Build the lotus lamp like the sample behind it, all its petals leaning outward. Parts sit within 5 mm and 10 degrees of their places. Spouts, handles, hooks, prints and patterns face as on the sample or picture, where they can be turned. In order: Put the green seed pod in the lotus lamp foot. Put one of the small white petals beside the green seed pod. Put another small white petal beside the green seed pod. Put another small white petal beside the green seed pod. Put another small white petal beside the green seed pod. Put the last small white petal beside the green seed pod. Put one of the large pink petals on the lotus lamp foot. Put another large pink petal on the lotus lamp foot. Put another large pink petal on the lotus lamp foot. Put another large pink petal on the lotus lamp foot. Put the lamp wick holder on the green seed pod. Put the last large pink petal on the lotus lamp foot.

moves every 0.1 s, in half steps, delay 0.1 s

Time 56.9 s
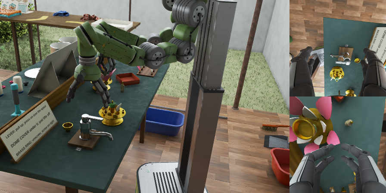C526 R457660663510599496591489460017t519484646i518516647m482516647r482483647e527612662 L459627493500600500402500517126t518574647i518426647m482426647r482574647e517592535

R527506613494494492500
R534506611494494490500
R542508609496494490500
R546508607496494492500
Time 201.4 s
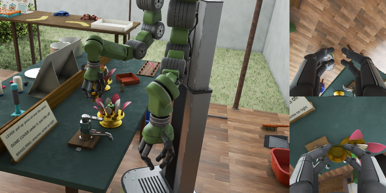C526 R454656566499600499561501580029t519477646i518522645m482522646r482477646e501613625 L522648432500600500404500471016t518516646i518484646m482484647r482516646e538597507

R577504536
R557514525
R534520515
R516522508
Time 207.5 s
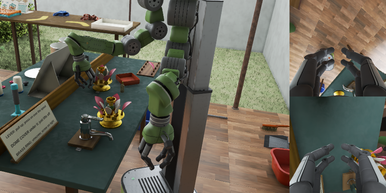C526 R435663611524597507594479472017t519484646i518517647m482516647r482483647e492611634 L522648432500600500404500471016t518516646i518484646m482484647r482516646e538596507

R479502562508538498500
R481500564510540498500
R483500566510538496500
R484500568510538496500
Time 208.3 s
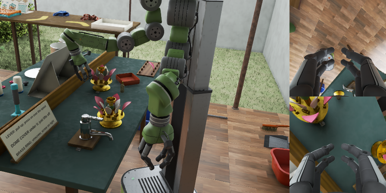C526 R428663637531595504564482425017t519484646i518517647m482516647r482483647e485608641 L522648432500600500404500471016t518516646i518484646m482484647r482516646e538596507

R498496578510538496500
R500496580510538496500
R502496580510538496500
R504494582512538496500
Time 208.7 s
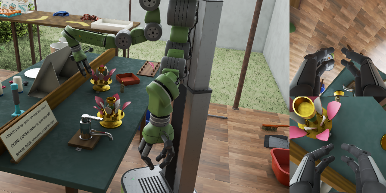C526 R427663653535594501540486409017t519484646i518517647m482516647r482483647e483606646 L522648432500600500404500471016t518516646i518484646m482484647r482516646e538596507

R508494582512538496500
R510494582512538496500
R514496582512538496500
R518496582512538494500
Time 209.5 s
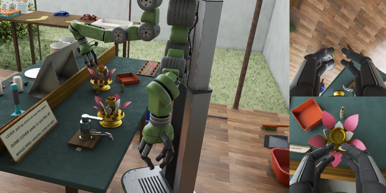C526 R433661686541591495486501401017t519484646i518517647m482516647r482483647e479601659 L522648432500600500404500471016t518516646i518484646m482484647r482516646e538596507

R534496579514536494500
R538496579514536492500
R542498577514536492500
R544498579516536492500
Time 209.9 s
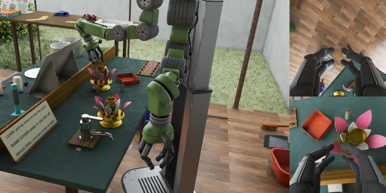C526 R440660702543590492461510409017t519484646i518517647m482516647r482483647e479600666 L522648432500600500404500471016t518516646i518484646m482484647r482516646e538596507

R548498577516536492500
R552498577516536492500
R556498575516534492500
R558498575516534490500
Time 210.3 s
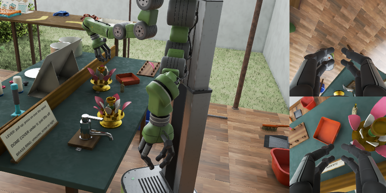C526 R450660717546588489439522424017t519484646i518517647m482516647r482483647e480601674 L522648432500600500404500471016t518516646i518484646m482484647r482516646e538596507

R562498575518534490500
R566500576518534490500
R570500574518534490500
R572500574520534490500
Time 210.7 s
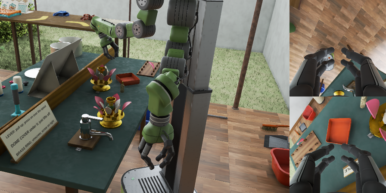C526 R463660732549586487425535444017t519484646i518517647m482516647r482483647e483602682 L522648432500600500404500471016t518516646i518484646m482484647r482516646e538596507

R574502572520534490500
R576502572520534490500
R576504570520532490500
R578506570522532490500
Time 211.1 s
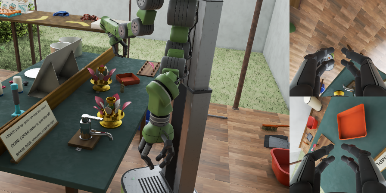C526 R479660747552584486417546469017t519484646i518517647m482516647r482483647e486604690 L522648432500600500404500471016t518516646i518484646m482484647r482516646e538596506

R582510570522532490500
R584512570522532490500
R591518566522530490500
R591524560522528490500
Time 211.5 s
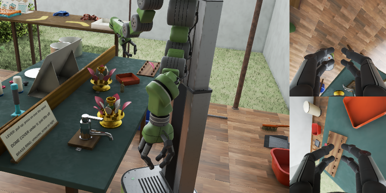C526 R496662761555582485417555496017t519484646i518517647m482516647r482483647e491604700 L522648432500600500404500471016t518516646i518484646m482484647r482516646e538596506

R585530546518522492500
R575532532514516494500
R558532513508508498500
R540528503504504500500
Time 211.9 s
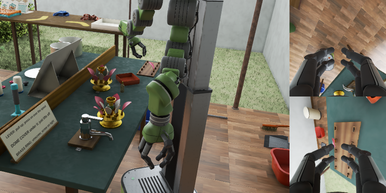C526 R513668770557581485421559517017t519484646i518517647m482516647r482483647e498602707 L522648432500600500404500471016t518516646i518484646m482484647r482516646e538596506

R524520497
R512512496
R506506498
hold
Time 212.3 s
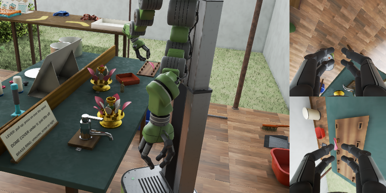C526 R519673770557581485422559520017t519484646i518517647m482516647r482483647e500603707 L522648432500600500404500471016t518516646i518484646m482484647r482516646e538596507

hold
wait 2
R500498498
R500498496
Re498484498
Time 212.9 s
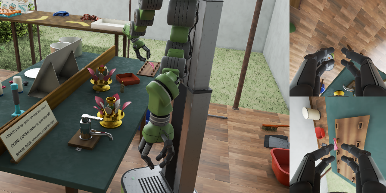C526 R519673770557581485422559520017t519484646i518517647m482516647r482483647e500603707 L522648432500600500404500471016t518516646i518484646m482484647r482516646e538596507

R502500496
hold
hold
R510506498
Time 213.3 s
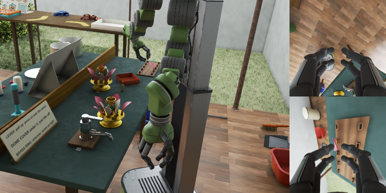C526 R519673770557581486422559520017t519484646i518517647m482516647r482483647e501603706 L522648432500600500404500471016t518516646i518484646m482484647r482516646e538596507

R520516496
R534530491
R544540489
R544542489
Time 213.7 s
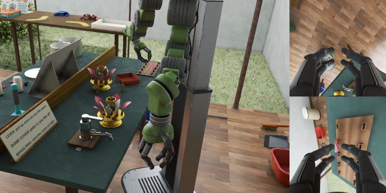C526 R523676769557581485422559520017t519484646i518517647m482516647r482483647e502604706 L522648432500600500404500471016t518516646i518484646m482484647r482516646e538596507

R536532493
R524520495
R514512496
R506504498
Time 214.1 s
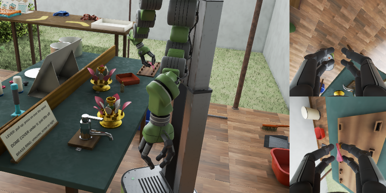C526 R530683767557581485422559520017t519484646i518517647m482516647r482483647e506607705 L522648432500600500404500471016t518516646i518484646m482484647r482516646e538596507

hold
hold
hold
R500502500t500505500i500495500m500494500r500505500
hold
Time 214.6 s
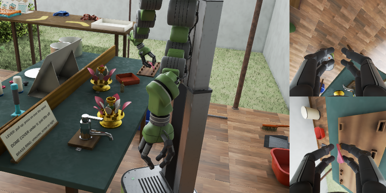C526 R531684767557581486422559520017t519484646i518517647m482516647r482483647e506607705 L522648432500600500404500471016t518516646i518484646m482484647r482516646e538596507

R502502500t500505500i500494500m500494500r500506500
Rt500505500i500494500m500494500r500506500
Rt500505500i500494500m500494500r500506500
R502496500t499500500i500494500m500494500r500506500
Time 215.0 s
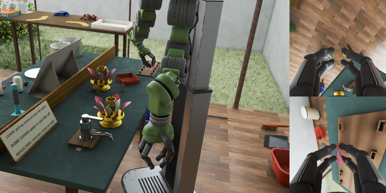C526 R531684767557581485422559520005t519490647i518510647m482510647r482489647e506607705 L522648432500600500404500471016t518516646i518484646m482484647r482516646e538596507

R500488500t500504498i500494497m500493497r500507497
R498476498t500512494i500484491m500483490r500517491
R492456496500498500500t500519490i500476485m500473483r500527484
R486438492t500520489i500474484m500471482r500528482
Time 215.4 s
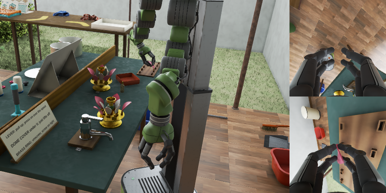C526 R531682767557581486422559520000t518491646i518507646m482507647r482492647e506608704 L522648432500600500404500471016t518516646i518484646m482484647r482516646e538596507

R468430479500494504500m500472483r500528483
R449430465500490508500
R429438450502484512500
R417446444502482512500
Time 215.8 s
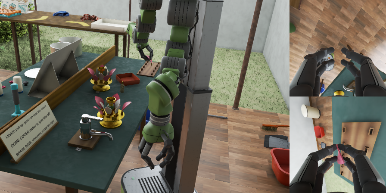C526 R524669764555583489419556516000t518493646i518506646m482507646r482493646e505613695 L522648432500600500404500471016t518516646i518484646m482484647r482516646e538596507

R411458438500480512500
R409466438500480512500
R409472436500478514500
R409476436502478512500
